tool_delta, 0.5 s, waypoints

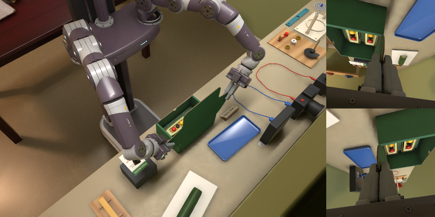R 13 971 477, 54 71 44, -64 1 77, 6. L 274 966 716, -49 71 -49, 70 -1 -72, 7. Base. Camera 1985, -1 83 56, 100 1 0

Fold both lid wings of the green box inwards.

R496522503533498530498 L497475502467499470501 B500500500
